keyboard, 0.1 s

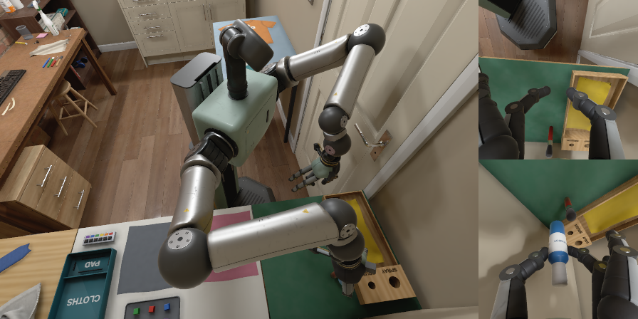R 268 706 97, 34 93 -16, 41 0 91, 24, tips 0 -22 144, 23 81 144, 0 20 146, -23 83 144. L 258 765 426, 0 100 0, 99 0 12, 24, tips 0 22 145, 23 -102 129, 0 -20 146, -23 -102 129. Base. Camera 917, -5 81 58, 100 6 0

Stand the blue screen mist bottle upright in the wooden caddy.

R> d21 f1 q4 x15 L> x1
